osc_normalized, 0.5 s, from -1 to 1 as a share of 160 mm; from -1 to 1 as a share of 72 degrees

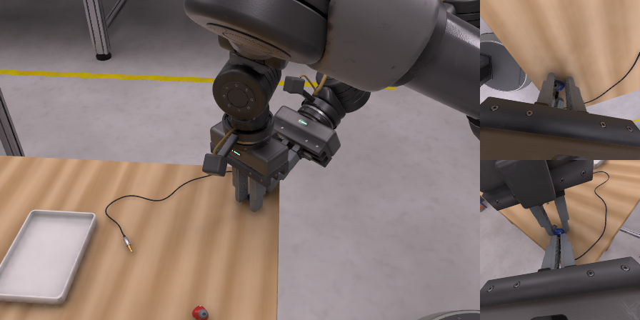R 428 365 19, -7 88 -48, 100 6 -3, 5. L 424 407 13, 1 -3 -100, 100 9 1, 20. Camera 23 770 535, 58 -50 -64, -65 -76 0

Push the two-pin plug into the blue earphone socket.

[-0.003, 0.014, -0.003, 0.000, 0.000, 0.000, 1.00, 0.000, 0.000, 0.000, 0.000, 0.000, 0.000, 1.00]
